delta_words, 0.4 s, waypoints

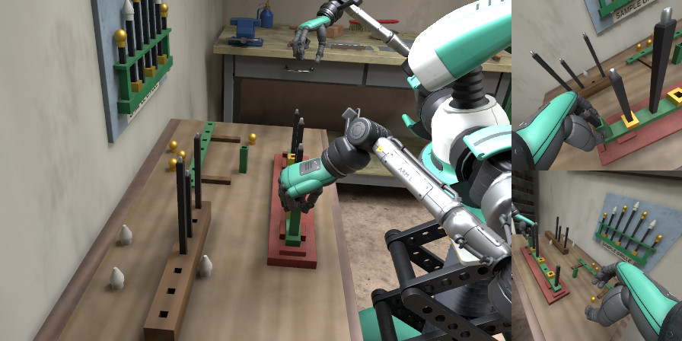R 174 337 1320, -5 91 -42, -87 -24 -42, 43, tips 15 18 124, 24 75 126, 6 76 125, -10 41 66, -21 39 60. L 102 487 745, 0 98 21, 100 1 -6, 11, tips 15 -28 124, 16 -62 126, 7 -45 62, -10 -43 56, -22 -41 51. Base. Camera 615, 2 48 88, 100 -5 0

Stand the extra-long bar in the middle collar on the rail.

R right 0 open 1t500500500i500500500m500501500r500500500l500500500 L up 25 open 10t500505500i499491499m499501506r500502506l500501505 B500500500
